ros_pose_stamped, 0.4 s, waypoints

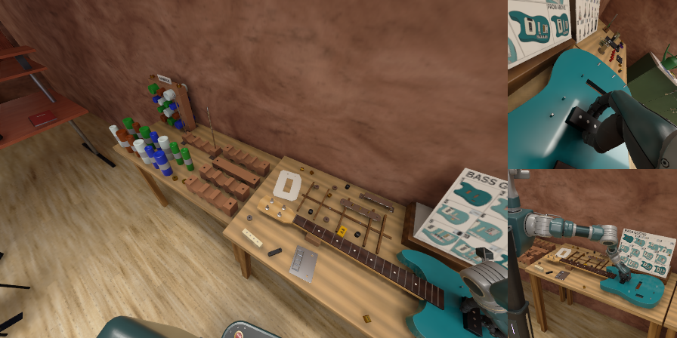R 399 -573 69, 0 0 -100, -27 -96 0, 27, tips 15 26 124, 24 68 125, 7 68 125, -10 43 56, -22 42 51. Base. Head 19 47. Camera 128 20 776, 64 23 -73, 33 -94 0
pose: {position: {x: 0.3994, y: -0.5733, z: 0.0691}, orientation: {x: -0.990, y: 0.138, z: 0.001, w: 0.000}}
gripper: {position: 0.0272}
thumb: {thumb_x: 0.0153, thumb_y: 0.0255, thumb_z: 0.1237}
index: {index_x: 0.0239, index_y: 0.0675, index_z: 0.1249}
middle: {middle_x: 0.0067, middle_y: 0.0680, middle_z: 0.1248}
ring: {ring_x: -0.0099, ring_y: 0.0433, ring_z: 0.0557}
little: {little_x: -0.0219, little_y: 0.0421, little_z: 0.0507}
base: {forward: 0.0000, left: 0.0000, turn_left: 0.000}
head: {pan: 0.334, tilt: 0.823}

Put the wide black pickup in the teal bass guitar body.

pose: {position: {x: 0.3992, y: -0.5728, z: 0.0676}, orientation: {x: -0.991, y: 0.137, z: 0.002, w: 0.002}}
gripper: {position: 0.0278}
thumb: {thumb_x: 0.0153, thumb_y: 0.0243, thumb_z: 0.1238}
index: {index_x: 0.0239, index_y: 0.0685, index_z: 0.1250}
middle: {middle_x: 0.0066, middle_y: 0.0691, middle_z: 0.1249}
ring: {ring_x: -0.0100, ring_y: 0.0436, ring_z: 0.0556}
little: {little_x: -0.0213, little_y: 0.0412, little_z: 0.0514}
